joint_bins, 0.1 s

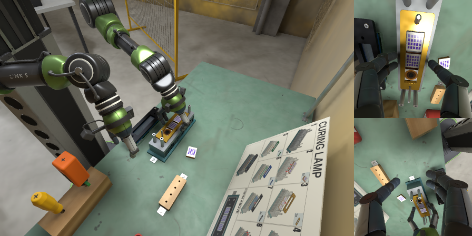R joints -15 -27 120 -31 -70 -125, 336 -208 168, -2 1 -100, -81 58 2, 54, tips 0 -36 145, 12 35 146, -12 35 147. L joints -37 -1 83 -14 -45 -157, 439 -22 78, -2 1 -100, 94 -35 -2, 63, tips 0 40 145, 12 -39 146, -12 -39 146. Torso joints 839. Base. Camera 542 -471 622, -13 66 -74, 98 20 1

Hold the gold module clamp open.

128 128 128 128 128 128 108 128 128 128 128 128 128 128 128 128 128 128 128 128 128 128 107 128 128 128 128 128 128 128 128 128 128 128 128 128
